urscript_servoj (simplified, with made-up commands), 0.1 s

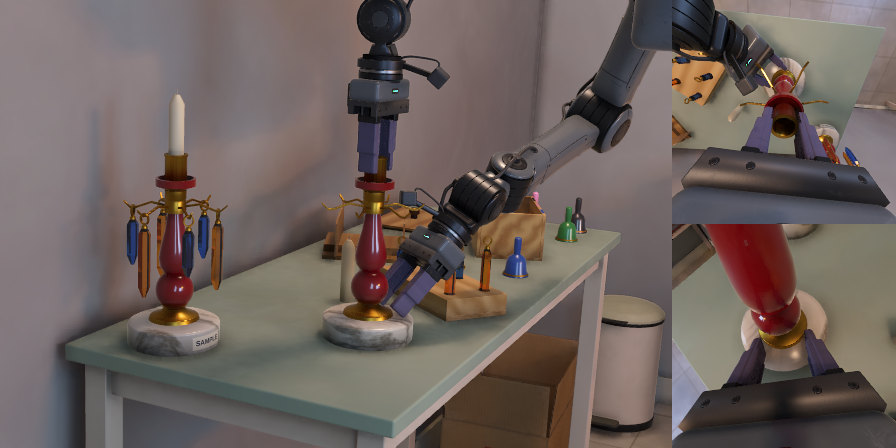R joints 19 24 -73 95 0 -41 -142, 404 51 54, 50 46 -73, 67 -74 0, 56. L joints 97 21 -110 105 -72 2 159, 433 77 267, 1 0 -100, 25 97 1, 33. Torso joints 628. Base. Camera 21 1584 518, 29 -93 -22, -95 -31 4
right: servoj([0.3250, 0.4256, -1.2701, 1.6552, 0.0051, -0.7173, -2.4707])
right: rq_move(104)
left: servoj([1.6941, 0.3636, -1.9117, 1.8392, -1.2589, 0.0280, 2.7747])
left: rq_move(166)
set_torso([0.628])
set_base([0.000, 0.000, 0.0000])

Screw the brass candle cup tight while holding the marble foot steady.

right: servoj([0.3249, 0.4172, -1.2733, 1.6323, 0.0044, -0.7096, -2.4714])
right: rq_move(103)
left: servoj([1.7039, 0.3591, -1.9220, 1.8420, -1.2487, 0.0336, 2.6298])
left: rq_move(179)
